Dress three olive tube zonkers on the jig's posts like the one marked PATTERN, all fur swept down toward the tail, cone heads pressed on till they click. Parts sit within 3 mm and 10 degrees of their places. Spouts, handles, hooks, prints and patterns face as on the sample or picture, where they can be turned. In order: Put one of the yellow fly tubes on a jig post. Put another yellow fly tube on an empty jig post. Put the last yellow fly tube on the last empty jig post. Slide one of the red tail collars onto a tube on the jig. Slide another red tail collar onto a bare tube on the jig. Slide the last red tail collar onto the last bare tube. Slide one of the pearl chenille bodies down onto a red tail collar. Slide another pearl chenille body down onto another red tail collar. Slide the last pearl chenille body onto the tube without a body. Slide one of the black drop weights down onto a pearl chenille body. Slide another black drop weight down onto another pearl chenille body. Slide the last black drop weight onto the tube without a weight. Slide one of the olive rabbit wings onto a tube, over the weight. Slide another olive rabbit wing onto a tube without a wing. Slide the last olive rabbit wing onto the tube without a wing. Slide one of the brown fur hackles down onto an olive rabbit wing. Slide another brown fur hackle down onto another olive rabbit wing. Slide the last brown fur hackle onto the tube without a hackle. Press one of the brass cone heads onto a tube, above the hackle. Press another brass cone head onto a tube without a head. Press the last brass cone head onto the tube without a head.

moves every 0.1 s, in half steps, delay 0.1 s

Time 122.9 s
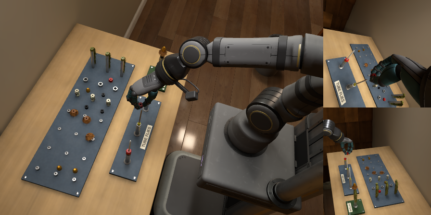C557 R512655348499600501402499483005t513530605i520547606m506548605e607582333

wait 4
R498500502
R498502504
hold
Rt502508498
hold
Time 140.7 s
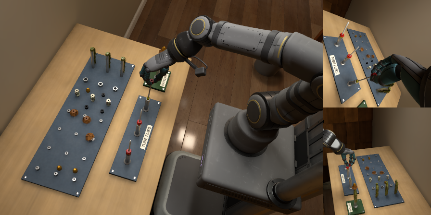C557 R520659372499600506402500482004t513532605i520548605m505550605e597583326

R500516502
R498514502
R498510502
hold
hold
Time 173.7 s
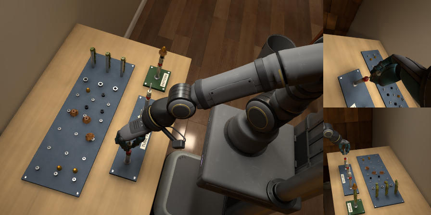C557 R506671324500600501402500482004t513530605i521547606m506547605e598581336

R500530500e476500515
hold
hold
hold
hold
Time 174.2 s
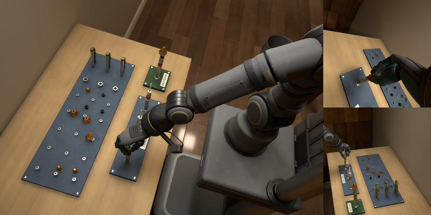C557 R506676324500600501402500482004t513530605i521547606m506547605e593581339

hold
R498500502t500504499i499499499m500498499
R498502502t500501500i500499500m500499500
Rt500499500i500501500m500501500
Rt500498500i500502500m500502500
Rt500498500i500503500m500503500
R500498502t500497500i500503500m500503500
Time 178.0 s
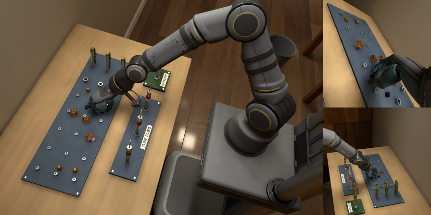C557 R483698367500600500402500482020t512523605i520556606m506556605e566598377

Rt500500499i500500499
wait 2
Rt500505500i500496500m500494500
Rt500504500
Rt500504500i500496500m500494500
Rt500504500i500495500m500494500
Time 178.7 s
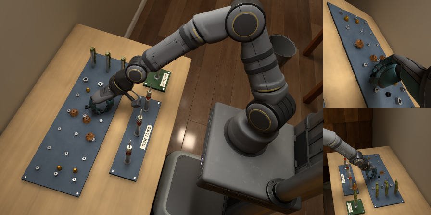C557 R483698367500600500402500482012t513527604i520552605m506551606e566598377

Rm500494500
Rt500504500i500495500m500494500
R500500500t501500500i500498500m500499499
Rt501505498i500498499m499498498
Rt501508498m499497498
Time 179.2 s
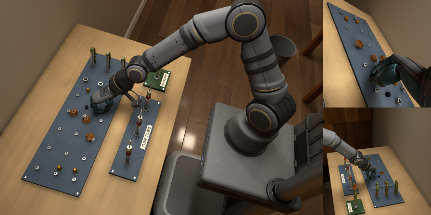C557 R483698367500600500402500482006t513528605i520548606m506545606e566598377

hold
R500486500t500507498i499497499
R502462500i499496499
R509428495
R523396487t500505498i499495498
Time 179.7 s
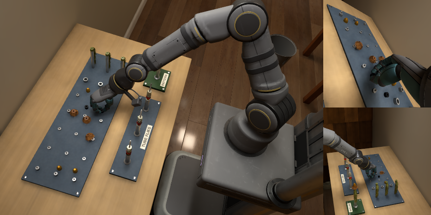C557 R483695367500600500402500482003t513531604i520549606m505545605e566598377

R540376475
R556368465
R564380463500500500500
R564402463
R560424465e569462384
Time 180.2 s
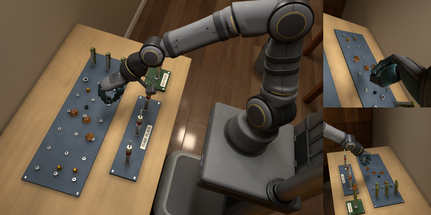C557 R491671362499600500402499482004t513530604i520548605m505544605e582586367

R560440465500500496500e547476330
R570442460e544498282
R579434449e555522276
R575440447498498504500e564536322
R565458454
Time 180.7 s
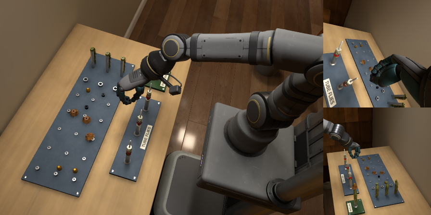C557 R505659354502600501402502483004t513530604i520548605m505544605e594582334

R545482471
hold
hold
hold
hold
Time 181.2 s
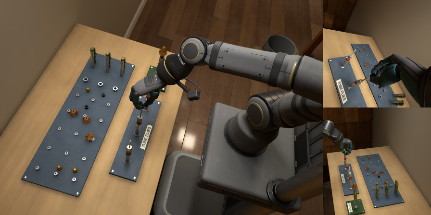C557 R513655349500600500402500482004t513530604i520548605m505544605e603586319

hold
R500504502
R500510502
R500514502
R500516502
R500516502t499506499m500499500
R500516502
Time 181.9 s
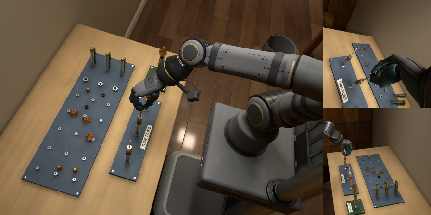C557 R513657349500600500402500482004t513530604i520548605m505544605e602586320

R500516502
R498516502
R498514502
R498514502
R500498502
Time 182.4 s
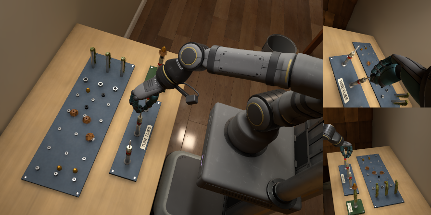C557 R513660349500600500402500482003t511530604i520548605m505545606e602585321

hold
hold
Rt502506498m500497499
hold
hold
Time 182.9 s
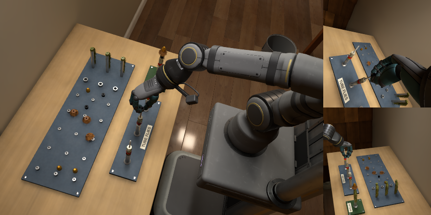C557 R513660349500600500402500482003t511530604i520548605m505545606e602585321

R498488500
R498478500
R498472500
R498474500
R498482500
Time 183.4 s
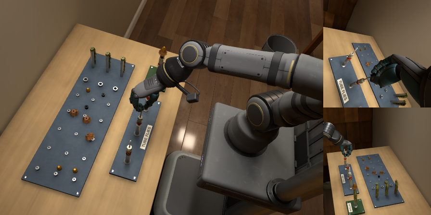C557 R513657349500600500402500482003t512530604i520548605m505544606e603586320

R498490502
hold
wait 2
R498502502
R498506502
R496512502
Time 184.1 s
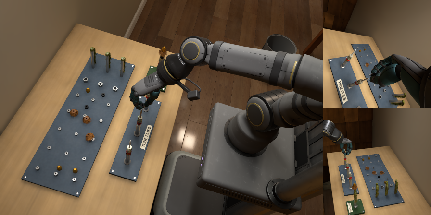C557 R513655349500600500402500482003t512530604i520548605m505544606e603586319

R496514502
R498516502
R498516502
R500516502
R498516502
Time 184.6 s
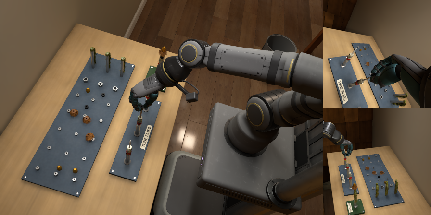C557 R512658349500600500402500482003t512530604i520548605m505544606e602585321

R500516502
R500514502
R500512502
hold
R498498502
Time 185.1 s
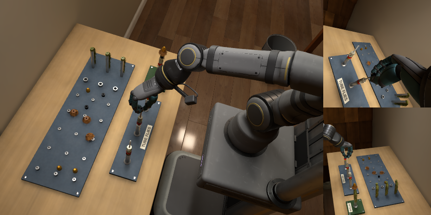C557 R512661349500600500402500482003t512530604i520548605m505544606e602585323

hold
hold
hold
hold
hold
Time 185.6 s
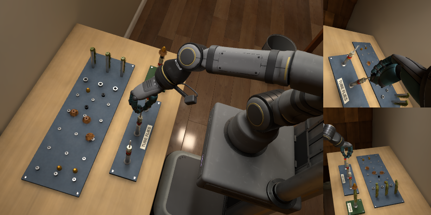C557 R512661349500600500402500482003t512530604i520548605m505544605e602585323

R500488500
R500476500
R500470500
R500472502
R500482502
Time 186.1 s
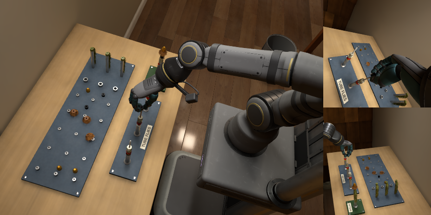C557 R512658349500600500402500482003t512530604i520548605m505544605e602585321

hold
hold
R498498502
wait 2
R500502502
R502506502
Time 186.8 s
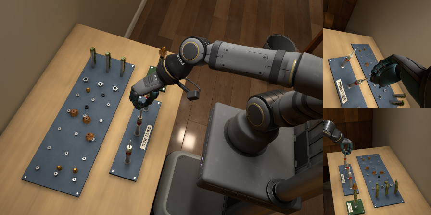C557 R512656349500600500402500482003t512530604i520548605m505544605e603586321

R502512502
R502514502
R502516502
R502514502
R500516502
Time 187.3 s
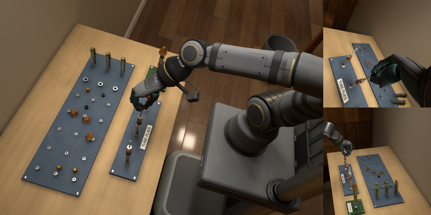C557 R513658349500600500402500482003t512530604i520548605m505544605e603585321

R500516502
R498516502
R500514502
R498514502
R500512500
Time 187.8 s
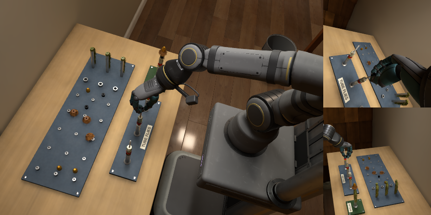C557 R513661349500600500402500482003t512530604i520548605m505544605e602585323

R498498500
hold
hold
hold
R500498502
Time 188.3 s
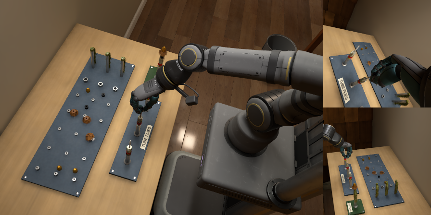C557 R513661349500600500402500482002t512530604i520548605m505543605e602585323

hold
R500494502
R500484502
R500476502
R500472502
R498478502
R498486502
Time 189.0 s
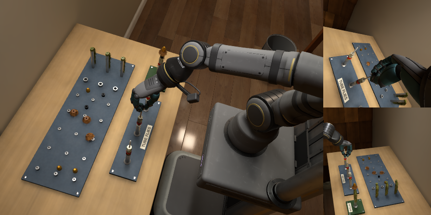C557 R513658349500600500402500482002t512530604i520548605m505543605e603585322

hold
hold
hold
hold
R498504502
R498508504
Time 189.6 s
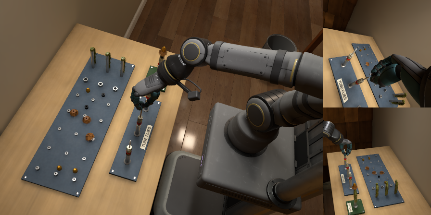C557 R513656349500600500402500482002t512530604i520548605m505543605e604585321

R498512504
R498514504
R498516504
R498516502
R500516502t501507498m500501500
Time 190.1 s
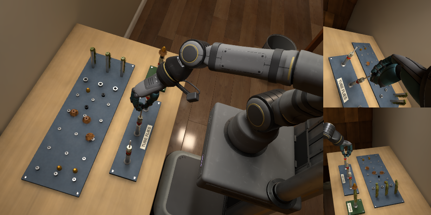C557 R513659349500600500402500482002t512530604i520548605m505543605e603585322

R500516502
R500514502
R498514502
R498510502
hold
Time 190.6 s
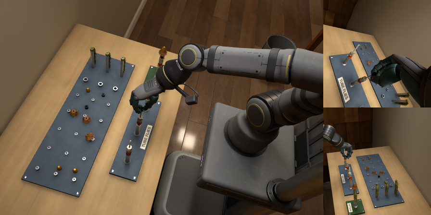C557 R513662349500600500402500482002t512531604i520549605m505544605e602584324

hold
hold
R500520500
R500538500
R498548500e481490530
R498544500
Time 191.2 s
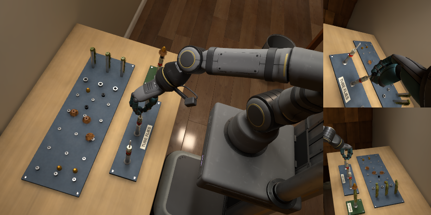C557 R513664349500600500402500482002t512531604i520549605m505544605e601583327

R498530500
R500516500
hold
hold
hold
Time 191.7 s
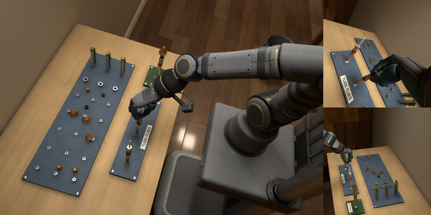C557 R513670349500600500402500482002t512531604i521549605m505544605e599582331

Rt501503499i499497499
R498502502t500501500i500499500
Rt500499500i500501500m500501500
Rt500498500i500502500m500502500
Rt500498500i500502500m500503500
R500496500t500497500i500503500m500504500
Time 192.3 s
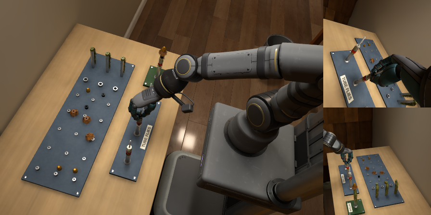C557 R513671349500600500402500482005t512530604i521551606m505545605e599582331

R500480500t500494500i500505500m500510500
R498460502i499503500
R495444507
R488440515
R466458538
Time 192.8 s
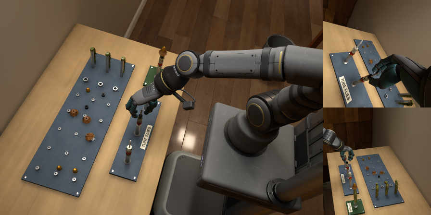C557 R513666349500600500402500482018t512524604i520555606m505555605e600583327

R445486563500500498500
R427516585
R420534594
R416544594
R416552592
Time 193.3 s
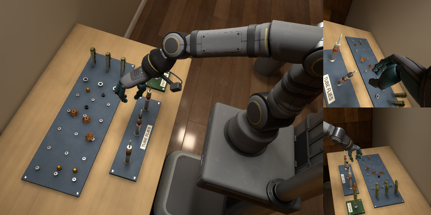C557 R503664361502600500402502482019t512524604i520555606m505556605e593580344

R417566588
R423580583
R432594574
R443602565
R461596545
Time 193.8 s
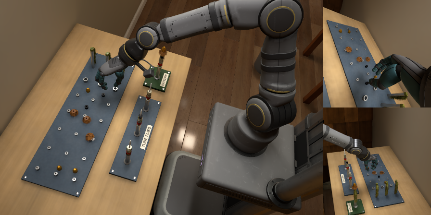C557 R487676378501600499402500482019t512524604i520555606m505556605e579590375

R475580529
R489552511
hold
hold
hold
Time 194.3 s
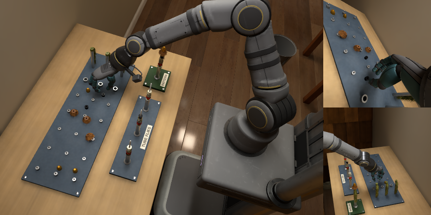C557 R482690384501600500402500482019t512524604i520555606m505556605e571599383

hold
R500512502500502500500
R500524502
R500532502
R500532500
R498528500
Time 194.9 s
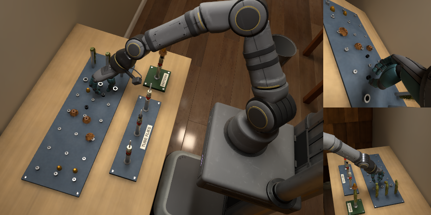C557 R482693384500600500402500483019t512524604i520555606m505556605e570600384

R500524500
R500516500
R500510500
hold
hold
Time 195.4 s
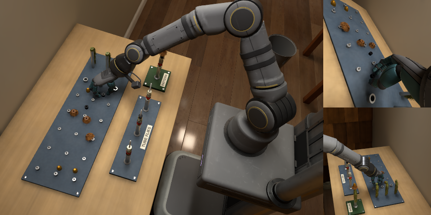C557 R482698384500600500402500483019t512524604i520555606m505556605e568603385

hold
Rt501504500i500494500m500496500
hold
Rt500504500i500494499m500495500
Rt500503500i500494499m500495500
Rt500503500i500495500m500495500
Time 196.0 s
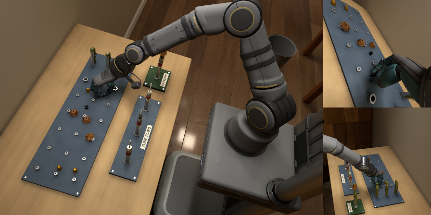C557 R482698384500600500402500483010t513527604i520549605m505551605e568603385

Rt500503500m500495500
Rt500499500i500495500m500495500
Rt500502499i500499499m500499499
Rt501507498i499498499m500499499
Rt501509498
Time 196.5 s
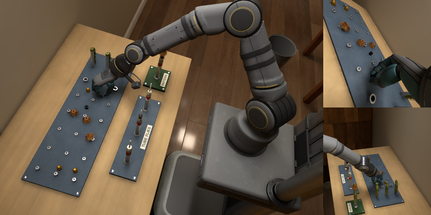C557 R482698384500600500402500483005t513527604i520544605m505547605e568603385

R500488500i499498499m500498499
R502470500i499497499
R508440499t500505498i499496498m500496498
R522412496
R537390490
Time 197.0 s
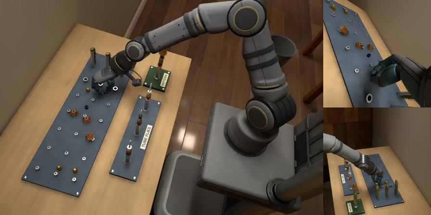C557 R482693384500600500402500483004t513530604i520545605m505547605e569601384

R553384484
R566386480
R578392477500500500500
R582404477
R584418474
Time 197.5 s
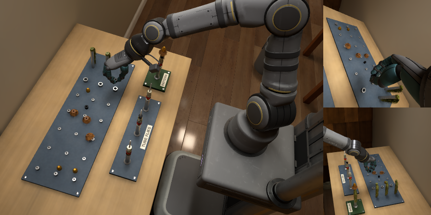C557 R494670381500600500401500483004t512529604i520545605m505547605e584588374

R580436475500500496500e529462330
R584446474e496484283
R589450472e482510273
R583454472500498502500e495526313
R570466476e510528374
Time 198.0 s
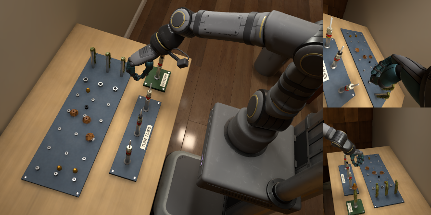C557 R511659375502600500401502483004t512529604i520545605m505547605e591581340

R549484484e512518430
R525496493498500502500
hold
Rt501506499i500498500m500497499
hold
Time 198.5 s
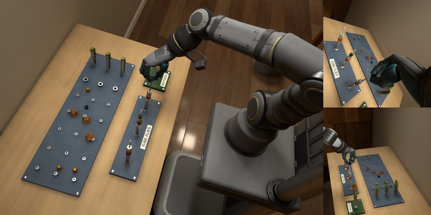C557 R519656373500600500401500483004t512529604i520545605m505547605e592585324

hold
hold
R500504500
R502510500
R502514500
R502516500
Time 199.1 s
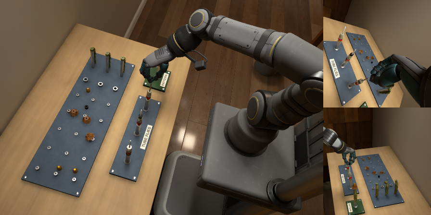C557 R519656373500600500401500483004t513530604i521546606m505547605e592585324

R500516500
R500516500
R498516502
R498516502
R498514502
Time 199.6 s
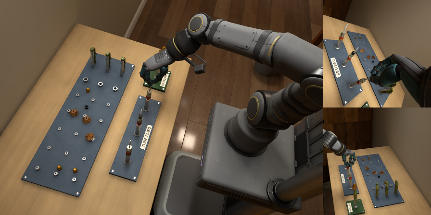C557 R519659372500600500401500483004t513530604i521546606m505547605e592584325

R500512502
R500508500
hold
hold
hold
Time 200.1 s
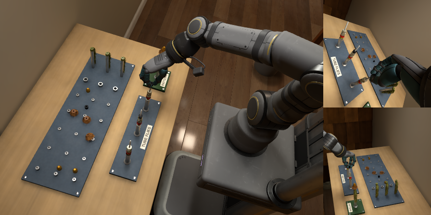C557 R519662372500600500401500483004t513530604i521546606m505547605e592584327

R498518502
R498536502
R498548502
R500544502e496492533
R500530502e494496521
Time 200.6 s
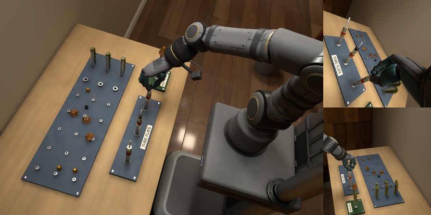C557 R519667372500600500401500483004t513530604i521546606m505547605e592583330

hold
hold
hold
hold
Rt500503499i499498499m500498499
R498502500t500501500i500499500m500499500
